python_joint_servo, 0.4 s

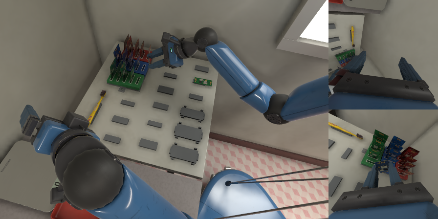R joints 4 16 100 19 -68 124, 682 -192 104, 74 25 -63, 60 -67 43, 31. L joints 7 20 121 19 -83 -69, 653 217 266, 85 -21 -48, 52 44 73, 94. Torso joints 561. Base. Camera 363 282 653, 25 -48 -84, -84 -54 6
right.servo_j([0.075, 0.285, 1.743, 0.338, -1.194, 2.160])
right.gripper.move(0.031)
left.servo_j([0.127, 0.356, 2.119, 0.326, -1.446, -1.212])
left.gripper.move(0.094)
torso.move(0.561)
base.move(0.000, 0.000, 0.000)

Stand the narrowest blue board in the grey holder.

right.servo_j([0.113, 0.353, 1.570, 0.408, -1.047, 2.634])
right.gripper.move(0.023)
left.servo_j([0.127, 0.356, 2.120, 0.327, -1.446, -1.212])
